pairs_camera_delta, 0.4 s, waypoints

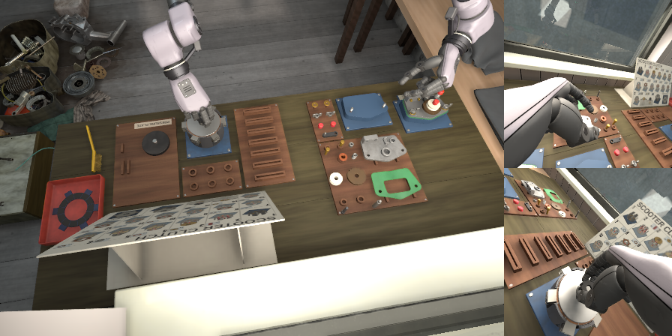R -139 -152 847, 2 42 91, 57 74 -36, 19, tips 19 30 124, 22 63 125, 5 66 125, -12 43 56, -28 40 51. L 417 -216 790, -77 37 52, -15 -90 41, 16, tips 15 -25 124, 22 -68 126, 5 -43 74, -11 -40 66, -27 -38 59. Base. Camera 814, 0 -42 -91

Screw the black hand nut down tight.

R: position x=-2 y=+2 z=-2 rotation rx=-0.4 ry=+6.2 rz=+14.5 grip=-15 thumb thumb_x=+4 thumb_y=+35 thumb_z=-17 index index_x=-2 index_y=-17 index_z=-7 middle middle_x=+0 middle_y=-19 middle_z=-9 ring ring_x=+0 ring_y=+0 ring_z=+0 little little_x=+0 little_y=-1 little_z=+1 | L: position x=-1 y=+0 z=+0 rotation rx=+0.5 ry=-0.2 rz=-0.3 grip=+1 thumb thumb_x=+0 thumb_y=+0 thumb_z=+0 index index_x=-1 index_y=+0 index_z=+0 middle middle_x=+0 middle_y=+0 middle_z=+0 ring ring_x=+0 ring_y=+0 ring_z=+0 little little_x=+0 little_y=+0 little_z=-1 | base forward=+0 left=+0 turn_left=+0.0
